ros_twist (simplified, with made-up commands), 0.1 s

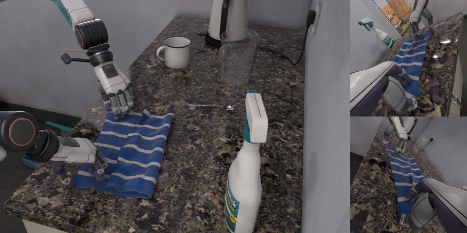R 502 -3 16, 2 2 -100, 65 76 3, 38, tips 14 21 122, 21 74 123, 4 75 123, -12 75 120, -28 76 107. L 481 250 16, 2 -2 -100, -76 65 -3, 39, tips 14 -21 122, 21 -75 123, 4 -75 123, -13 -75 119, -28 -77 107. Camera 815 -491 574, -17 79 -59, 98 21 1

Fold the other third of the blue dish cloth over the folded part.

right_twist: {linear: {x: 0.016, y: -0.013, z: 0.000}, angular: {x: 0.00, y: 0.00, z: -0.01}}
right_gripper: {position: 0.038}
right_thumb: {thumb_x: 0.000, thumb_y: 0.000, thumb_z: 0.000}
right_index: {index_x: 0.000, index_y: 0.000, index_z: 0.000}
right_middle: {middle_x: 0.000, middle_y: 0.000, middle_z: 0.000}
right_ring: {ring_x: 0.000, ring_y: 0.000, ring_z: 0.000}
right_little: {little_x: 0.000, little_y: 0.000, little_z: 0.000}
left_twist: {linear: {x: 0.013, y: -0.007, z: -0.007}, angular: {x: 0.00, y: 0.00, z: -0.01}}
left_gripper: {position: 0.039}
left_thumb: {thumb_x: 0.000, thumb_y: 0.000, thumb_z: 0.000}
left_index: {index_x: 0.000, index_y: 0.000, index_z: 0.000}
left_middle: {middle_x: 0.000, middle_y: 0.000, middle_z: 0.000}
left_ring: {ring_x: 0.000, ring_y: 0.000, ring_z: 0.000}
left_little: {little_x: 0.000, little_y: 0.000, little_z: 0.000}
